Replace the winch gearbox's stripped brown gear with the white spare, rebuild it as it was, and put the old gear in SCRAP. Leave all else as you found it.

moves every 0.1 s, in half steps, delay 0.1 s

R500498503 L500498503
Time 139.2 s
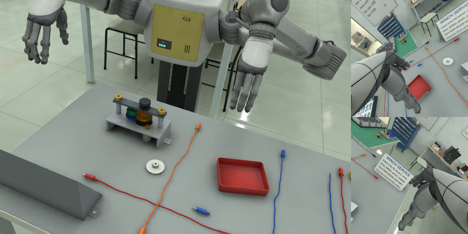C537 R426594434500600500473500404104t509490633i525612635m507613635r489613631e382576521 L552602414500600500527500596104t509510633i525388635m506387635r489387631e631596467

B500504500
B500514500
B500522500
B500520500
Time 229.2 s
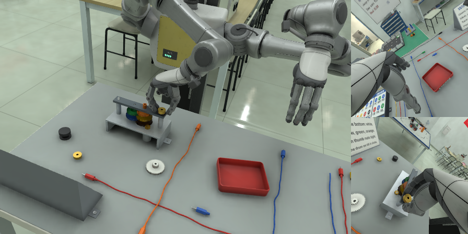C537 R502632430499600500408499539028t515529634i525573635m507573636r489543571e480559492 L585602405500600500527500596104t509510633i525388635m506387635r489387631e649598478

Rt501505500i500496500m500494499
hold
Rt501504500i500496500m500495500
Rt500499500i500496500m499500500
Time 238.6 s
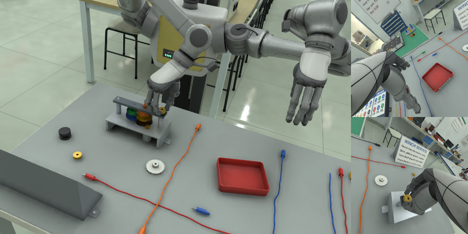C537 R502632430499600500421499438016t516533634i525565634m507565635r489544563e458547499 L585602405500600500527500596104t509510633i525388635m506387635r489387631e650598478

R497498502500386497500t501515495
R497498502500386497500t501515495r500501499
R497498502500386497500t501515496m499492497r500502499e392544515
R497498502500388497500t501515496
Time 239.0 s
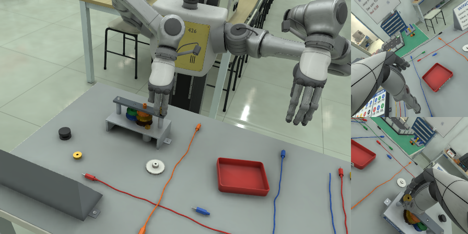C537 R502632430499600501492501400016t516534633i526566635m507566635r489545561e434551503 L585602405500600500527500596104t509510633i525388635m506387635r489387631e650598478

R497498502500394497500t501514496
R496498501500402497500t500514496i499493498
R497498500500408497500t500514496
R497498500500410497500t500514496
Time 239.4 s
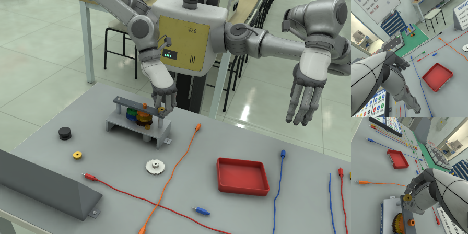C537 R502632430498600500563501422015t516535634i526566635m506566635r489547560e420559504 L585602405500600500527500596104t509510633i525388635m506387635r489387631e650598479

R497498500500406497500t500514495
R497498500503400498500t500514495
R497498500504392499500t500514496
R498498501503386500500t500514496e578574431
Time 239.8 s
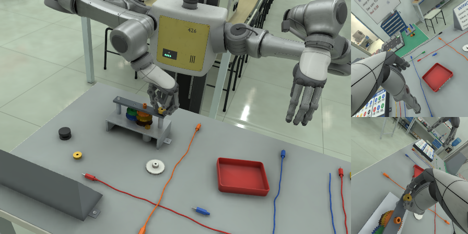C537 R502632430499600499598501479015t516535634i526566635m506566635r489547560e416578495 L585602405500600500527500596104t509510633i525388635m506387635r489387631e650598479

R498498501502384499500t500514496i498492498
R498498501502382499500t500513496
R498498501503384500500t500513496e640520448
R500498503504408502500t500513496m501491496
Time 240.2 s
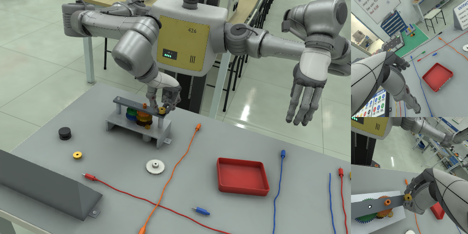C537 R502632430500600499582501557015t516535634i526567635m506566635r489547560e434591483 L585602405500600500527500596104t509510633i525388635m506387635r489387631e650598478

R500498503504452502500t499513496
Rt499513496
Rt499513496
Rt499513496
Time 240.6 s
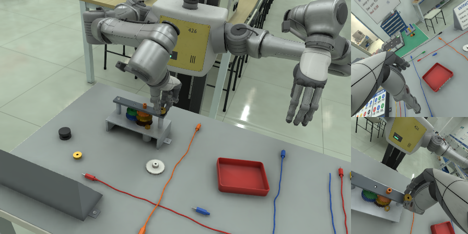C537 R502632429501600500552499586015t516535634i526566635m507566635r489547560e448592479 L585602405500600500527500596104t509510633i525388635m506387635r489387631e650598478

Rt500507498i499496499m500495498
R498496504500504500500t500501500i500500501m500499500
R498496504500516500500t500499500i500501500m500501500
R500496503500536500500
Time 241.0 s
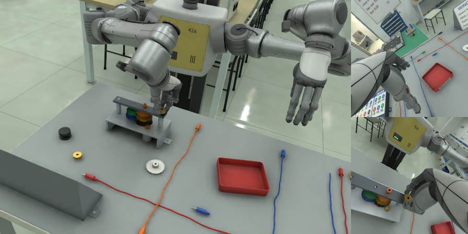C537 R502632430500600500552500585017t516534634i526567636m507567636r489547560e448592479 L585602405500600500527500596104t509510633i525388635m506387635r489387631e650598478

R498498504500562500500t500500499i500501499m500501499e437494517
R498498504500588500500t500499500
R497498502500604500500t499496500i500504500m500504500
R498496504499610498500m500504500e399468552
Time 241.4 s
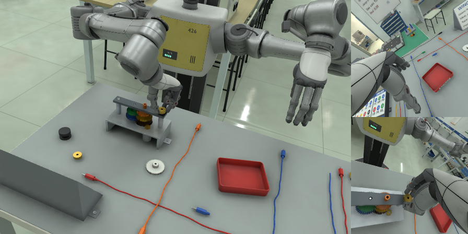C537 R502632429499600500582501557021t516532634i526569635m507569635r489547560e435590483 L585602405500600500527500596104t509510633i525388635m506387635r489387631e650598478

R498498504498612497500t500498500i500502500
R499498506498612497500i500501500r500498504e436424564
R499498506498606497500r500499505
R501496504498600497500r500499506e499394557
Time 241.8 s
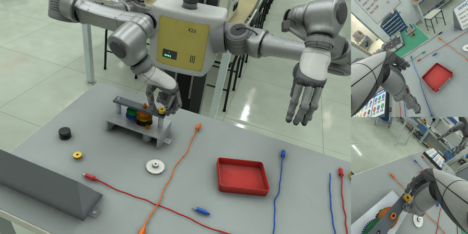C537 R502632429498600500600502491027t515529634i526572635m507573635r489547560e417579494 L585602405500600500527500596104t509510633i525388635m506387635r489387631e650598479

R500498503498596497500r500499506e535380551
R498498504499594498500r500499505
R499496506499590498500r500498504
R498498504499596498500e561446510
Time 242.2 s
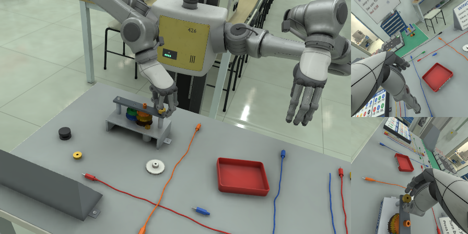C537 R502631430499600501564501423027t515529634i526573636m507573635r489545569e422556505 L585602405500600500527500596104t509510633i525388635m506387635r489387631e650598479

R498500501498604501500
R500498500498608501500e594462487
R500498500498610501500
R498496501498612501500e623476481
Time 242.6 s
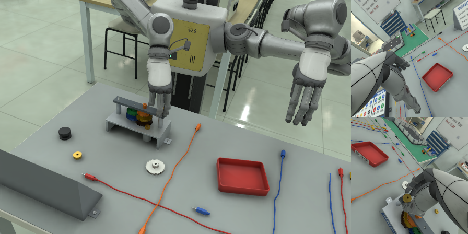C537 R502632430500600501507501400027t515529634i526573636m507573635r489543571e436546506 L585602405500600500527500596104t509510633i525388635m506387635r489387631e650598478

R500498503500610503500
R500498503501610504500
R500498503501610504500e622518470
R500500503500610503500
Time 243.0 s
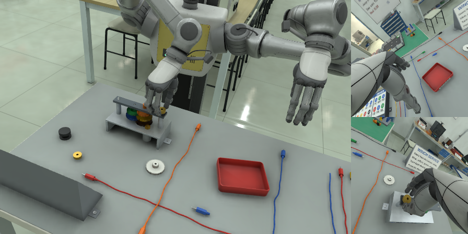C537 R502631430501600500427501432027t515529634i526573636m507573635r489543571e459543503 L585602405500600500527500596104t509510633i525388635m506387635r489387631e650598478

R500500503500610503500
R501502504501612502500e572570453
R502500503503610500500e550584447
R501500504503578500500
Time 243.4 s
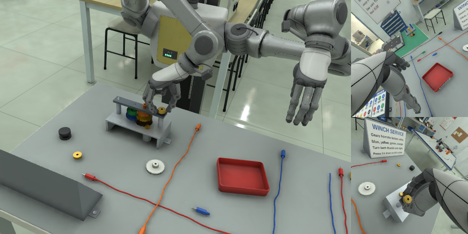C537 R502631429500600499400501504028t515529634i526573636m507573635r489543571e477551496 L585602405500600500527500596104t509510633i525388635m506387635r489387631e650598478

R499500506503536500500e511540476
hold
hold
R500500503
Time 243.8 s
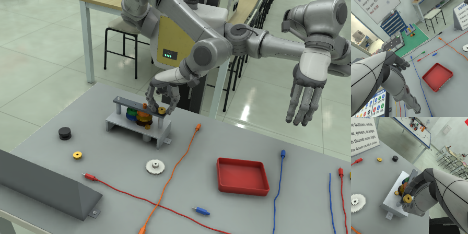C537 R502632430500600500408500539027t515529634i526573636m507573635r489543571e479559492 L585602405500600500527500596104t509510633i525388635m506387635r489387631e649598478

hold
hold
hold
hold
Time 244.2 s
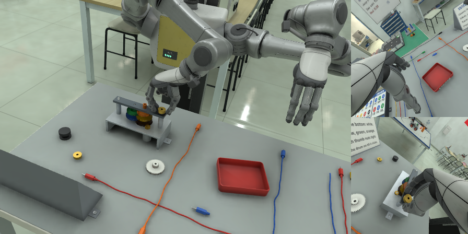C537 R502632430500600500408500539027t515529634i526573636m507573635r489543571e480559491 L585602405500600500527500596104t509510633i525388635m506387635r489387631e649598478

R500498503t500501500i499497500m500498500
Rt501504500i499494500m500495500
hold
Rt501503500i500494500m500495500
Rt500503501i500497500m500499500
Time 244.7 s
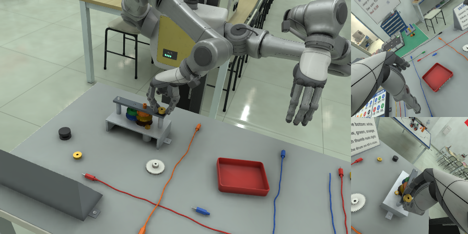C537 R502632430500600500408500539020t516532634i525568636m507569635r489543571e480559491 L585602405500600500527500596104t509510633i525388635m506387635r489387631e649598478

Rt500503499i500498499m500498499
R500500503t501509497i499495498m500495498r500501498
Rt501513495i499494497m499493497r500500497
R498498504500486500500t501510497i499494498m499494498r500500497
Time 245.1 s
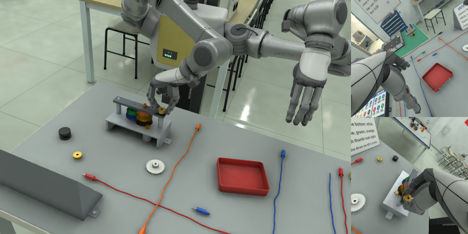C537 R502632430500600500408500539017t516534634i526566635m507568635r489544570e480559491 L585602405500600500527500596104t509510633i525388635m506387635r489387631e649598478

R500498503500444500500t500510498r500500497e484470515
R498498504500406500500t500510498r500500497e462448530
R498496504500388500500t500511497i499494498m500494497r500500497
R497498502499386498500t501513496i499493498m500493497r500500497
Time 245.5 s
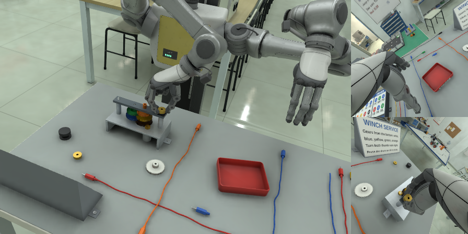C537 R502632430500600501400500494017t516534634i526566635m506567635r489544566e476553495 L585602405500600500527500596104t509510633i525388635m506387635r489387631e650598478

R497498502499386498500t501515495i499492498m500492497r500501497e404468527
R497498502499386498500t501515495r500501497
R498498504499384498500t501516495e382498522
R497498502500384497500t501515495r500501498
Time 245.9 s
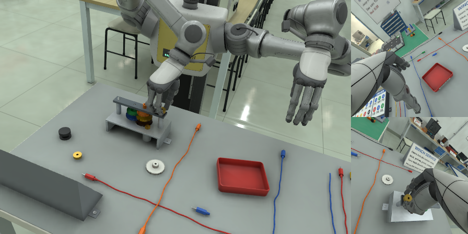C537 R502632430499600500429500429016t516534634i526565635m506567635r489544563e457545501 L585602405500600500527500596104t509510633i525388635m506387635r489387631e650598478

R497498502500386497500t501515495e376530517
R497498502500386497500t500515496r500502499
R497498502500390497500t500515496e405542512
R496498501500394497500t500515496
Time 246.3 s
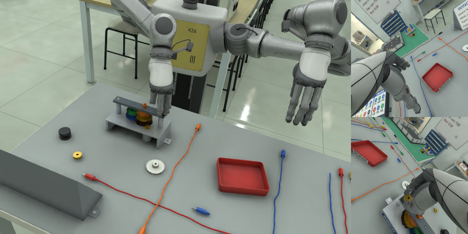C537 R502632430499600501514501401016t516534634i526565635m506567635r489546560e432550505 L585602405500600500527500596104t509510633i525388635m506387635r489387631e650598478

R496496501500406497500t500515496
R496498501500416497500t500515495e463546489
R497498500500420497500t500515495
R497498500500414497500t500515495
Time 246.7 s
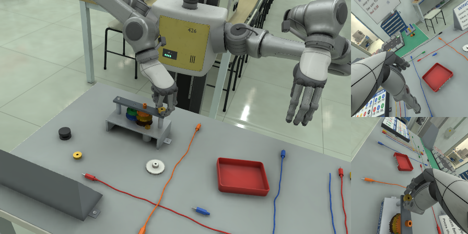C537 R502632430499600500572501431016t516534634i526565635m506567635r489547560e421558505 L585602405500600500527500596104t509510633i525388635m506387635r489387631e650598479

R497498500502406499500t500515495e484612444
R497498500502398499500t500515495
R500498500502390499500t500515495i498492497e549594430
R498498501503386500500t500515495
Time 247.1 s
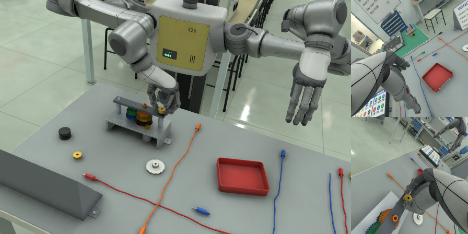C537 R502632430499600499600500493016t516534634i526565635m506567635r489547560e417578495 L585602405500600500527500596104t509510633i525388635m506387635r489387631e650598479

R500498500503384500500t500515495
R500500500503384500500t500515495e629536441
R500500503501386502500t500515496
R498498504502418503500t500515496
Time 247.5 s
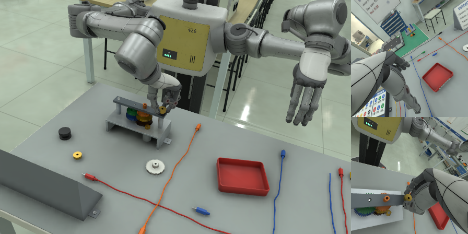C537 R502631429501600499573500569015t516535633i526565635m506567635r489547560e436589482 L585602405500600500527500596104t509510633i525388635m506387635r489387631e650598479

R498496504502462503500t500515496
Rt500515495
Rt500515495
Rt500515495
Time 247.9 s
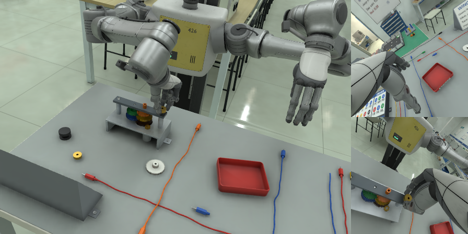C537 R502631429501600500552500586016t516534634i526565635m506567635r489547560e448591479 L585602405500600500527500596104t509510633i525388635m506387635r489387631e650598478

Rt500515495
Rt500515495
Rt500515495
Rt499515495
R497496505t499515495
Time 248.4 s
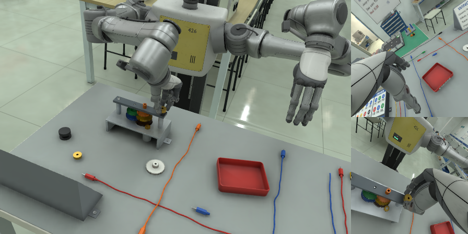C537 R502631429500600500552500585016t516534634i526565635m506567635r489547560e449591479 L585602405500600500527500596104t509510633i525388635m506387635r489387631e650598478

Rt499515495
R498496504t499515495
Rt499515496
Rt499515496
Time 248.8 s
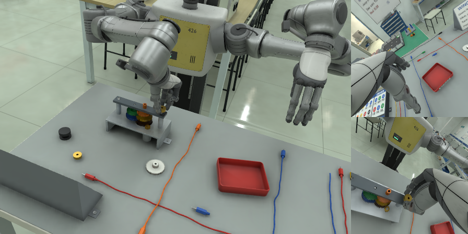C537 R502631430500600500552500585016t516534634i526565635m506567635r489547560e448590479 L585602405500600500527500596104t509510633i525388635m506387635r489387631e650598478

R500498503500512500500t499513496i498493498m501493497
R500496503500550500500t499511497i499494499m501494498e452494513
R498496504500584500500t498510497i499495499m500495498
R494494505500600500500t498509497e393480542
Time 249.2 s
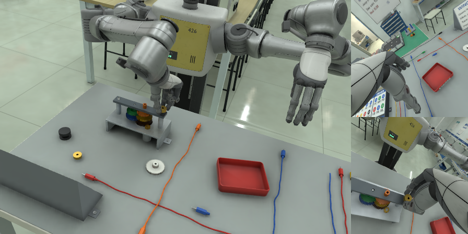C537 R502631430499600500564500577016t516534634i525565635m507567635r489547560e444590480 L586602405500600500527500596104t509510633i525388635m506387635r489387631e650598478

R495494504499604498500t498509497i499496498m500495498e396472549
R498492504499606498500t498508497m500496498
R500492503499606498500t498508498e426442561
R500492503498604497500t498508498e451418564
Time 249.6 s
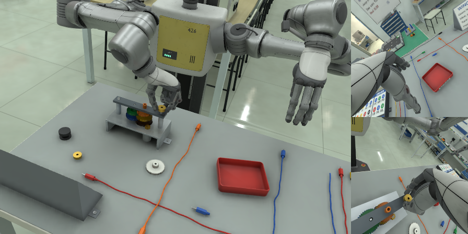C537 R502630430498600501599502515017t516533634i526565635m507567635r489547560e423583489 L585602405500600500527500596104t509510633i525388635m506387635r489387631e650598479

R498492504496602498500t498508498i499497499e479400563
R498492504496598498500t498508498e509390559
R498492504498590497500t498508498e537388553
R497488502498560497500t498508498
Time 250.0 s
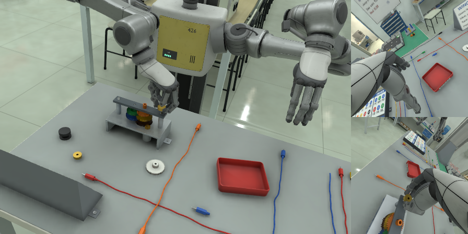C537 R502629430499600501584501445017t516533634i525565635m507567635r489547560e418563502 L585602405500600500527500596104t509510633i525388635m506387635r489387631e650598479

R494482499497532500500t498508498
R487486490498522501500t498508498
R479490481498524501500t498508498m500497499
R470500472500530500500t498508498
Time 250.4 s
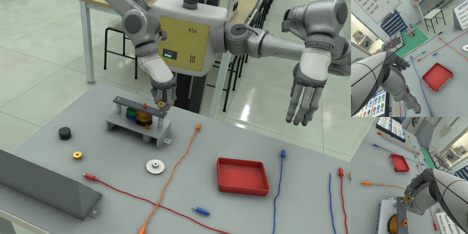C537 R501627429500600500562500421017t516533634i525565635m507567635r489547560e423552508 L585602405500600500527500596104t509510633i525388635m506387635r489387631e650598478

R463506463500536500500t498508498
R457514455498538501500t498508498e523496490
R454518452498538501500t498508498m500496499e524500486
R453522453498538501500t498508498
